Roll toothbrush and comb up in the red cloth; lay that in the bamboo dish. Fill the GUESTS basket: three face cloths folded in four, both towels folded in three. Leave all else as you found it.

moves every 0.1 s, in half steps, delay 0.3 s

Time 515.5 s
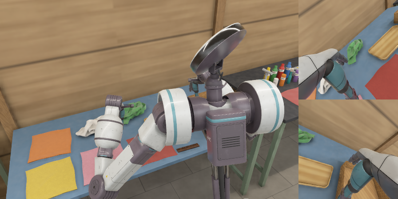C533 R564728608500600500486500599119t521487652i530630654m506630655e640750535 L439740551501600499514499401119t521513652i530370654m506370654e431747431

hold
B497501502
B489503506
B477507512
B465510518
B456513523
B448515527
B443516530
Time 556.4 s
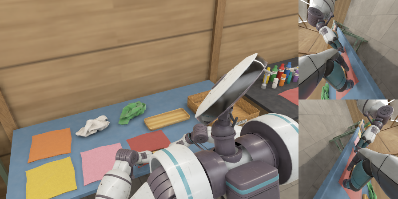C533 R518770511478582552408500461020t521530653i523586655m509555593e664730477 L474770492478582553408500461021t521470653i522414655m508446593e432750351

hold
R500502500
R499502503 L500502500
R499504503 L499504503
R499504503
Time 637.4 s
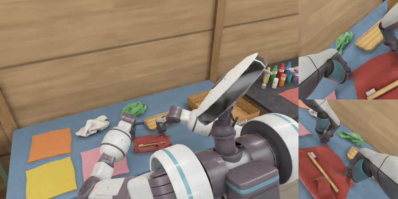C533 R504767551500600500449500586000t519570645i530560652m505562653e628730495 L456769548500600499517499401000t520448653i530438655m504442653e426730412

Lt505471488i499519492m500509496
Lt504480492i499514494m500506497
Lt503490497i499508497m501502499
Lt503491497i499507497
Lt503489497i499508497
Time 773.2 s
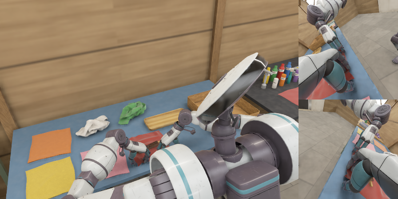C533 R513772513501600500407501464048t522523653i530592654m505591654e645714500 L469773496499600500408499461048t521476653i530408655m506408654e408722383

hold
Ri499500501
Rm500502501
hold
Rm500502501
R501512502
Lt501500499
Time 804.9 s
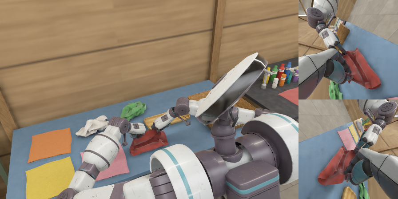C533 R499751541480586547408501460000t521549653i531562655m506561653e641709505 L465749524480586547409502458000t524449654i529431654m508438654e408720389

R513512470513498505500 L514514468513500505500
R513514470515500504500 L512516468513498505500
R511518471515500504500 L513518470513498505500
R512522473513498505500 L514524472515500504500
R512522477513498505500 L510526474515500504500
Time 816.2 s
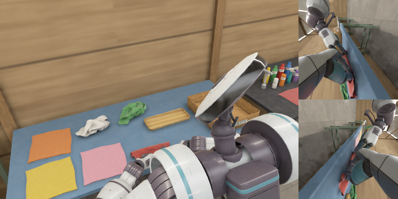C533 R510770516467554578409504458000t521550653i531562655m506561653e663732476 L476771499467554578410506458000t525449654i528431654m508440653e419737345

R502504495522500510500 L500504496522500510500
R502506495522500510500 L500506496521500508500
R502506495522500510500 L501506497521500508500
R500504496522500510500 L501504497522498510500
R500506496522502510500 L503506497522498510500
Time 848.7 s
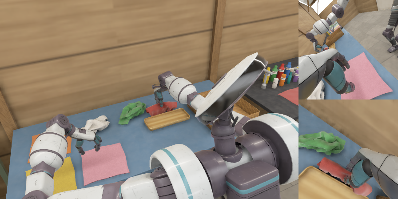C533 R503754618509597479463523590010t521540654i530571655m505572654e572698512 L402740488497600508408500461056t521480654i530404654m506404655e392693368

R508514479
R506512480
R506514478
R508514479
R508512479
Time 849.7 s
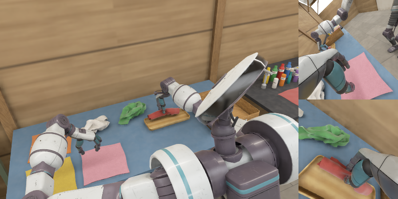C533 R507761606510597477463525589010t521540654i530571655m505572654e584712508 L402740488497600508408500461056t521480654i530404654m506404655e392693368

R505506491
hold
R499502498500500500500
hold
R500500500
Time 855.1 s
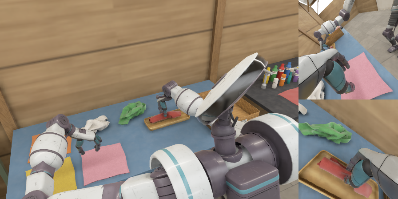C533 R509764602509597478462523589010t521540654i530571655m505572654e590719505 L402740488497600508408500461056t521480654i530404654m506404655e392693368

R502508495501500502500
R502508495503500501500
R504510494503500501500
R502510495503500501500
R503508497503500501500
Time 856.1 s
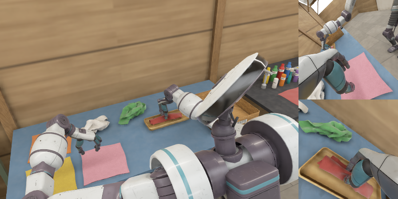C533 R511767599508598482461519590010t521540654i530571655m505572654e595724502 L402740488497600508408500461056t521480654i530404654m506404655e392693368

hold
hold
R500500500503500501500t501506499i499497499m500499500
R499500498503500503500t500497499i500506499m500507500
R499498498506500504500t500489499i500514500m501510499
R500498500506500504500t500486500i500514500m500516500
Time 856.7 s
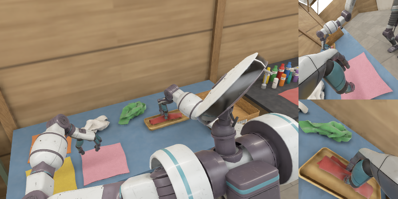C533 R511767599508598483461519590010t521540654i530571655m505572654e595724502 L402740488497600508408500461056t521480654i530404654m506404655e392693368

R502500499506500504500i500514500m500512500
R501500497508500503500i500507500m500508501
R499498498
R500498500503500501500
hold
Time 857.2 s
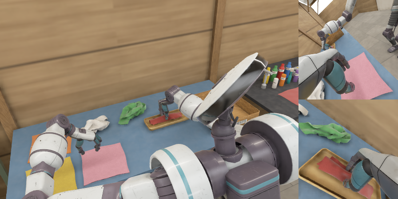C533 R511767599505599488461513591037t521528653i530586655m506586654e598727501 L402740488497600508408500461056t521480654i530404654m506404655e392693368

hold
hold
R500496500
R500490500503500501500
R500484500505500502500
R501482497505502502500
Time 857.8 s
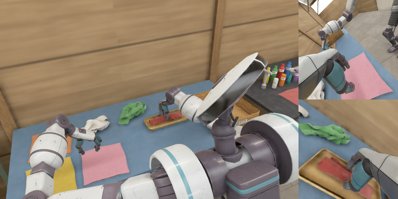C533 R511767599504600491461510591043t521526654i530589655m506589655e599728500 L402740488497600508408500461056t521480654i530404654m506404655e392693368

R501480497
R499480498505500502500
R500480500505500502500
R501480497505500502500
R499478498505500502500
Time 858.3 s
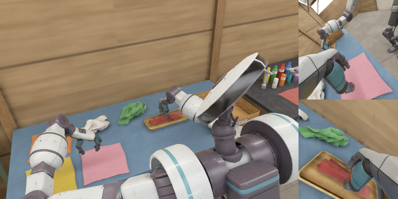C533 R511762599502600494462506592043t521526654i530589655m506589655e601729500 L402740488497600508408500461056t521480654i530404654m506404655e392693368

R499484498
R500488500503500501500
R500490500
hold
hold
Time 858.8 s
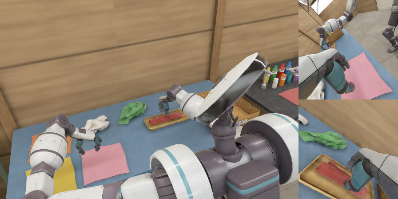C533 R511757599500600499462501592043t521526654i530589655m506589655e603729499 L402740488497600508408500461056t521480654i530404654m506404655e392693368

hold
R494492492m500501500 L498500501499494498500m500499500
R486486482t500496500i500504500m500504500 L494502501497486499500t500502500i500497501m500497500
R479480472t500493500i500508500m500508500 L489502500497478497500i500497501
R474476466500502500500t500492500i500508500m500508500 L489502500497474497500i500498500
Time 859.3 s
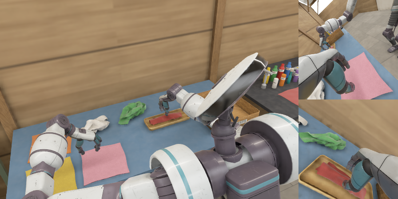C533 R511756599500600500462500592043t521526654i530589655m506589655e603729499 L402740488497600508408500461056t521480654i530404654m506404655e392693368

R470472461 L487502501497474497500
R466474458500502500500 L487504501497472497500
R465476454 L488506503497470497500
R464478453 L490506502497470497500
R460482450499502498500e481502497 L490504502497470497500
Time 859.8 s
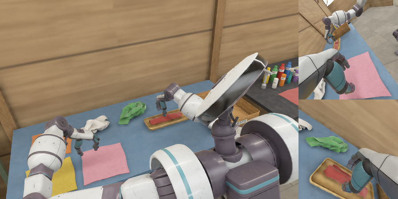C533 R505750591500600500462500593058t521519654i530597655m506598655e601730498 L399740488498600504418501443060t521482654i530402655m506401655e392692364

R456488445 L492504501499472498500
R455496443 L495506502500472500500
R455500441500502500500 L495508502500474500500
R454502440 L495506504500476500500
R454502440 L497506503502478499500
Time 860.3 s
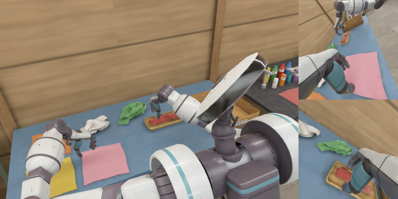C533 R494745578500600501464499593060t521518654i530598655m506598655e596732497 L397742489500600500437500422060t521482654i530402655m506401655e391691360

R455502441499502498500 L497506503503478501500e497488484
R455502441e480496500 L495506502501480502500
R454502440500502500500e489486509 L497506503500482500500
R455504441e480494500 L500508504502482499500
R455506441498502501500e468506488 L497508503503482501500
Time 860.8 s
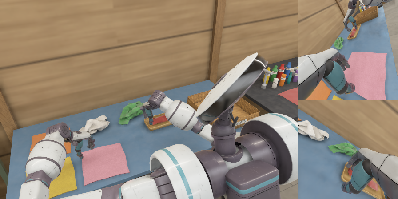C533 R482745561500600501466499594060t521518654i530598655m506598655e588736492 L395744490500600500457500410060t521482654i530402655m506401655e391689356

R455506441 L496508502500482500500
R453504442 L497510503500482500500
R453506442 L497510503500480500500
R453506442500502500500 L497510503500480500500
R453508442 L499510503501480502500
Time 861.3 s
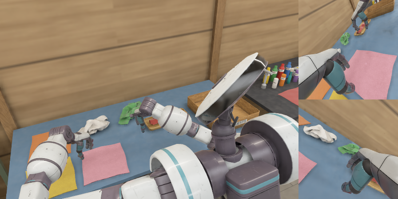C533 R469746545500600501467499595060t521518654i530598655m506598655e581736491 L395746491500600500473500404060t521482654i530402655m506401655e391688353

R453508442e461504482 L500514504501478502500
R451512443e461502482 L498516505502476499500
R452516447 L500520504502474499500
R452524447 L500526504501474502500
R454530450 L502532505501474502500
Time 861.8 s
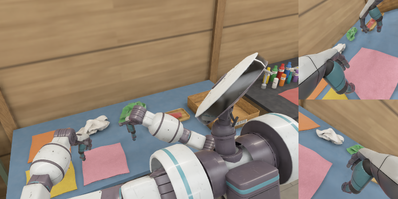C533 R456748529500600501468499595060t521518654i530598655m506598655e570738485 L394749492500600500493500400060t521482654i530402655m506401655e391689352

R455534452e474496490 L501532506500474500500
R459534457e481484506 L502532505500476500500
R465532465e486480513 L502530505501478502500
R473526473e490478517 L502524505501484502500
R481516482e494478520 L502516504500488500500
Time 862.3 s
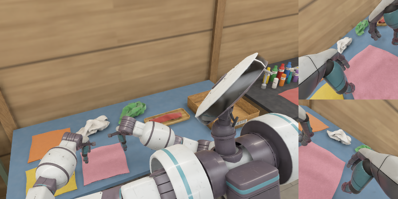C533 R443755515500600500468500595060t521518654i530598655m506598655e560739479 L394756493501600500518500402060t521482654i530402655m506401655e392692353

R492508491e497486512 L501510502
hold
R500500500
hold
hold
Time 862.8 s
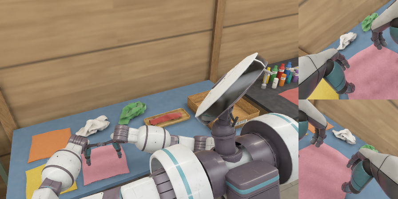C533 R436761508500600501468499595060t521518654i530598655m506598655e558734483 L394762494501600500532500405060t521482654i530402655m506401655e393696354

hold
R500506500 L500506500
R499512498 L500512500
R501516497 L500518500
R501518497 L500520500501500502500
R500522500503502501500 L500522500
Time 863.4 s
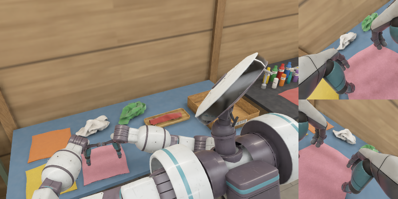C533 R436762508500600500468500595060t521518654i530598655m506598655e558734483 L394762494500600500531500405060t521482654i530402655m506401655e393696354

R500524500 L500524500
R501522497 L498524501
R501520497 L498520501
R499516498 L500514500
R500510500 L503510501
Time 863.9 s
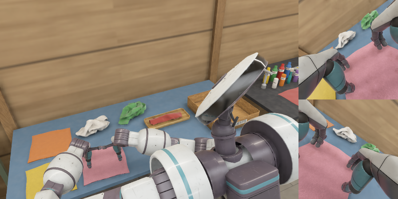C533 R436767508499600501469498595060t521518654i530598655m506598655e559736481 L394768494500600500531500405060t521482654i530402655m506401655e394699354

R500506500 L501506502
R500502500
hold
hold
R500502500 L500502500
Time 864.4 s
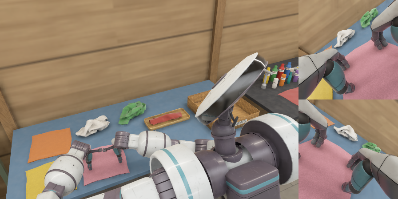C533 R436771507500600502469498595060t521518654i530598655m506598655e559738480 L394772494500600500531500405060t521482654i530402655m506401655e395701355

R500504500 L500506500
R500508500 L500510500
R500508500 L499510498
R500508500 L499510498
R500510500t501500500 L500512500
L500512500
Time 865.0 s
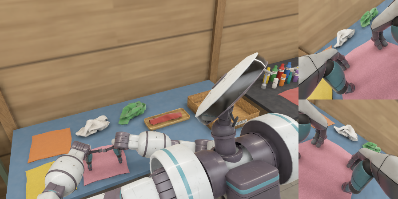C533 R436772507499600502469498595060t521518654i530598655m506598655e559738480 L394773495500600500531501405060t521482654i530402655m506401655e395701355

Rt501499500i500501500
L497512499m500501500
hold
Rt501499500
Rm500499500 Lt501501499
hold
Rt501503500i500496500m500496500 Lt501496500i500503500m500504500
Rt500505500i500495500m500495500 Lt500495501i500505500m500505500
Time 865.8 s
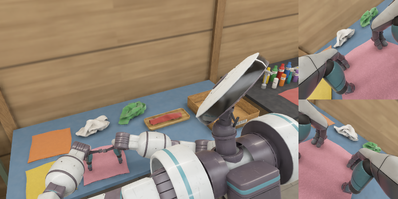C533 R436772507499600501469498595060t521518653i530598655m506599655e559738479 L394773495499600500531500405060t521482653i530402655m506402655e395701355

Ri500495500m500495500 Lm500505500
Ri500494500m500495500 Lt500495500i500505500m500505500
R499508503t500504500i500494500m500495500 Lt500495500i500505500m500505500
Rt501504500i500494500m500495500 Li500505500m500505500
Rt501504500i500494500m500495500 Lt500495500i500505500m500505500
Rt500505500i500494500m500495500 Lt500494500i500505500m500505500
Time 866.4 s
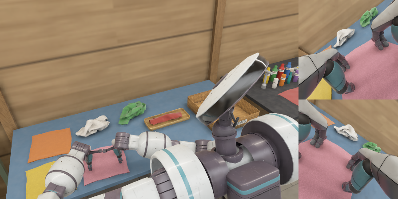C533 R436772507499600501469498595051t521521653i530592655m506592654e559738479 L394773494500600500531500405053t521480653i530407655m506408654e395701355

Ri500494500m500495500 Li500505500m500505500
Rt500505500i500494500m500495500 L498510501t500494500i500505500m500505500
R500510500t500505500i500494500m500495500 Lt501493500i500505500m500505500
Rt500506500i500493500m500495500 Li500505500m500505500
Rt501506500i500493499m500496500 Lt501493499i500505500m500505500
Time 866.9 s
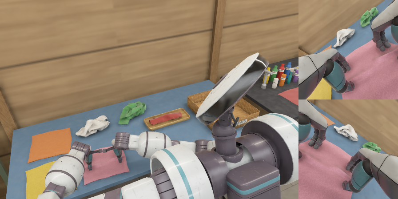C533 R436772507499600501469498595039t521525653i530584655m506585654e559738479 L394773494500600500531500405042t521477654i530415655m506415654e395701355

R499510503t501506500i500493500m500496501 L497512499t500493499i500506500m500505500
Rt501506500i500494500m500496501 Lt500493500i500506500m500505500
Rt500507500i500495500m500495500 Li500506500m500505500
Rt500507500i500493500m500494500 L500512500t500495500i500506500m500505500
Rt500507500i500493500m500494500 Lt500493500i500506500m500505500
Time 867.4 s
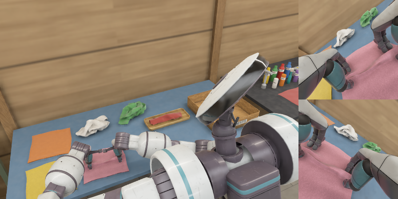C533 R436772507499600501469498595025t521530654i530575655m506578655e559738479 L394773494500600500531500405027t521470653i529422655m506423654e395701355

Rt500507500i500493500m500495500 Li500506499m500505500
Rt500507500i500492499m500495500 Lt501493499i500507499m500505500
Rt500507500m500495500 Lt501493500i500506500m500505500
Rt500504499m500495500 Lt501493500m500505500
Rm500495500 Lt500499500i500506500m500505500
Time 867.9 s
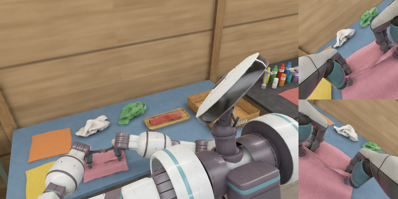C533 R436772507499600502469498595009t521539654i530566656m506570655e559738479 L394773494500600500531500405013t521463654i529431655m506430654e395701355

R501510502m500494499 Lm500505500
Rt501513497i499493498m500498499 Lt500494499i500503499m500501499
Rt503526492i499486494m500495496 Lt502481495i500509496m500503497
Rt504537486i498478490m501492494 L498512496t503469490i499517493m500507496
Rt505539484i498476488m501490494 L497512499t505462485i499524489m501511494
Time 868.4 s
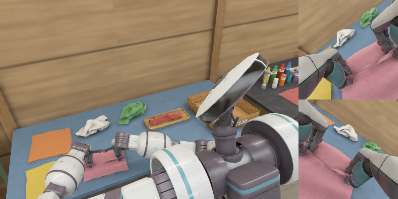C533 R436772507499600501469498595004t521539654i530562655m506563655e559738479 L394773495500600501531501405006t521462654i530436655m506436655e395701355

hold
R499510503i497477489 Lt505463485
Rt504537485
Lt505463485i500524489
Lm500511495
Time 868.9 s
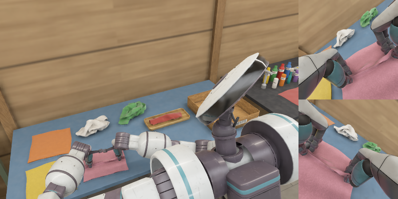C533 R436772507499600501469498595000t522542654i531562655m507564654e559738479 L395773495500600501531501405003t521459654i529436655m507436654e395701355

hold
R499508503 L497510499t505462485
R499498503 L497500499i499525489
R499484503 L497486499
R501466502 L497468499t505461484m501511494
R503454501499498498500 L500454500i498525488m501511494
R504448500m500490495 L504448498
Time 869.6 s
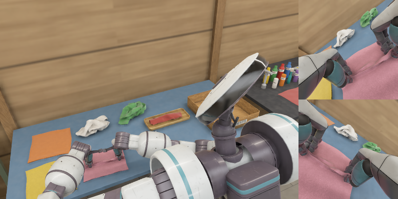C533 R436771507499600501469498595000t522543654i531562655m507564654e559738479 L394773494500600500531500405002t521459654i530436655m505437654e395701355

R507448501497498499500e496480517 L505448498497498499500
R512452503e504482520 L511450500m503511495
R520454506499498498500 L517452504500498500500
R530458509t504537484 L528456503
R535460511500498500500 L535460504498498501500m501511494
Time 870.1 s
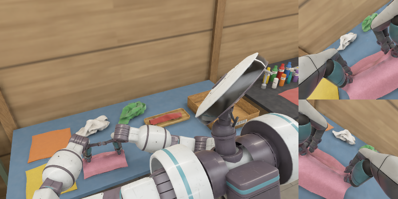C533 R437758508500600501468499595000t522543654i531562655m506563653e558735482 L395759494500600500532500405001t521459654i530437655m504438654e394697354

R539466509 L542466506498498501500t504460484
R543470509499498498500 L544470507
R544472511 L544474507500498500500
R547476512499498498500e537496521 L546478506
R548480510e543494523 L549482507e501504522
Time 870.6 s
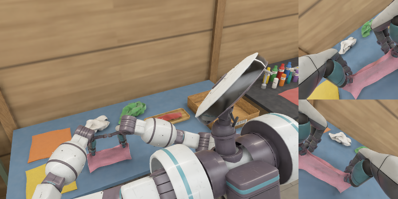C533 R446747510500600501466499594000t522543654i531562655m506563653e563733487 L404748496499600500534500406001t521459654i530436655m507438655e393695356

R549482511500498500500e549484531 L550482509500498500500
R551486512e554472539 L552486508
R553490512499498498500e558468542 L553492505497498499500
R553492512e559468540 L553492507
R551492512497498499500e556478528 L552492508500498500500
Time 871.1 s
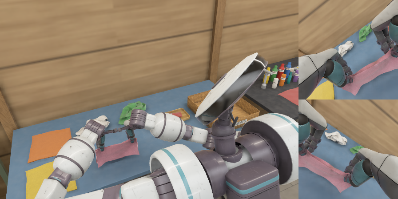C533 R459740513500600501465499594000t522543654i531562655m506563653e574731493 L417742498500600501536501407001t521459654i530436655m507438655e393697361

R551492512 L552492508
R552492510497498499500 L553494505
R552496510499498498500 L553496505500498500500
R553496512500498500500 L553496505
R552496510e554496504 L553496507
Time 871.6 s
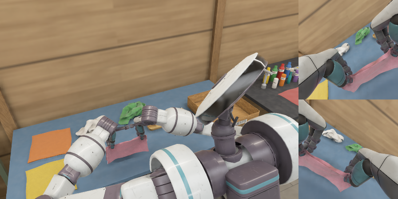C533 R474738516500600501463499593000t522543654i531562655m506563653e590725501 L432740500500600500537500407001t521459654i530436655m507438655e395701368

R552498510499498498500 L553498505
R550498509499498498500 L548498505498498501500
R543500507 L542500506
R534500507 L533500505
R524500505 L523500503500500500500
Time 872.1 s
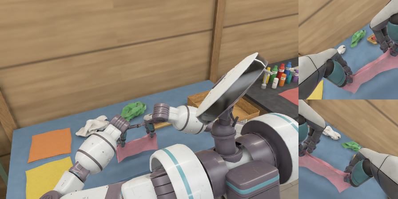C533 R488737518500600501462499592000t522543654i531562655m506563653e604725502 L447739501500600500538500407001t521459654i530436655m507438655e399707377

R512500503 L511500500
hold
R500500500
hold
hold
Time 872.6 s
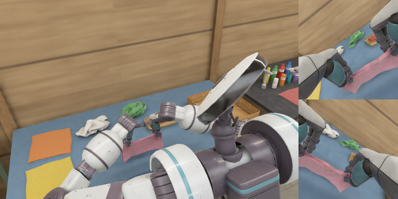C533 R495737520500600501462499592000t522543654i531562655m506563653e612725502 L454739502500600500539500408001t521459654i530436655m507438655e401711383

hold
hold
hold
hold
R500504500495498498500 L500504500495500498500e498494505
R499508503489498496500 L501508502491500495500e499494513
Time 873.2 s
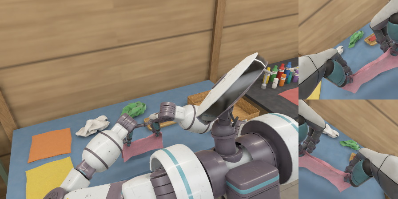C533 R495737519500600501462500592000t522543654i531562655m506563653e612725502 L454739502500600500539500408001t521459654i530436655m507438655e401711383

R500514504487500495500 L500512504486500493500
R498518505483500492500 L498516505483500492500
R497518503481498491500 L498516505482500493500
R497520503479498492500e487496501 L498520505479500492500
R498522505479500492500e487496501 L499524507479500492500
